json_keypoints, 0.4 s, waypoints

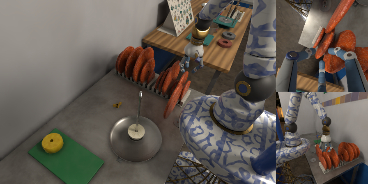R 309 -219 218, -1 0 -100, 100 -2 -1, 40, tips 0 -28 146, 24 14 146, -24 14 147. Base. Camera 173 558 767, 33 -62 -71, -85 -53 7
{"arm": {"points": [310.8, -218.8, 337.6, 279.1, -218.3, 218.1, 339.0, -219.4, 217.2], "thumb": [0.0, -28.2, 146.5], "index": [24.1, 14.0, 146.4], "middle": [-24.1, 13.8, 146.7]}, "base": [0.0, 0.0, 0.000]}

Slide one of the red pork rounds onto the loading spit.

{"arm": {"points": [320.3, -217.6, 382.0, 294.6, -217.6, 262.1, 344.9, -218.6, 261.9], "thumb": [0.0, -23.2, 146.5], "index": [20.1, 12.0, 146.4], "middle": [-19.2, 10.8, 146.7]}}
